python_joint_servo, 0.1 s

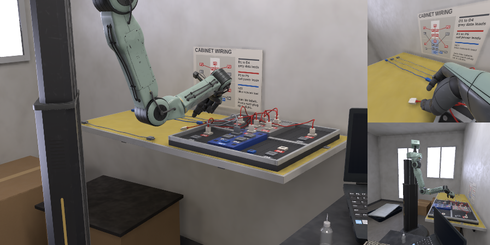R joints -31 12 96 44 -83 -8, 417 422 87, -50 34 -80, 56 83 0, 15, tips 20 32 149, 20 81 150, 8 52 89, -14 49 79. Torso joints 731. Base. Camera 61 -1481 531, 15 96 -24, 99 -16 -2
arm.servo_j([-0.534, 0.217, 1.678, 0.770, -1.455, -0.133])
arm.gripper.move(0.015)
arm.move_thumb(0.020, 0.032, 0.149)
arm.move_index(0.020, 0.081, 0.150)
arm.move_middle(0.008, 0.052, 0.089)
arm.move_ring(-0.014, 0.049, 0.079)
torso.move(0.731)
base.move(0.000, 0.000, 0.000)

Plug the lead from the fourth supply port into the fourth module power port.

arm.servo_j([-0.540, 0.216, 1.676, 0.763, -1.452, -0.135])
arm.move_index(0.020, 0.080, 0.150)
arm.move_middle(0.008, 0.053, 0.089)
